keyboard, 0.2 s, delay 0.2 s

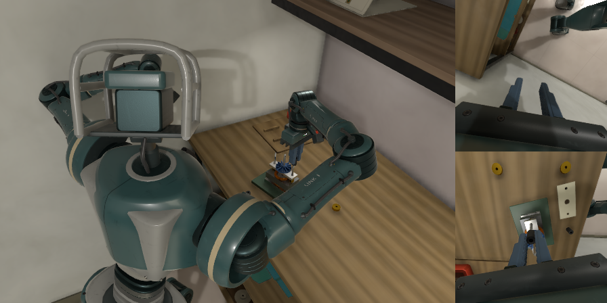R 219 770 940, 0 100 0, -75 0 -67, 15. L -224 709 1037, 0 100 0, -75 0 -66, 32. Base. Camera 930, 0 62 78, 100 -1 0

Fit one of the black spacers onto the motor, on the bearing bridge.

R> f5 x5
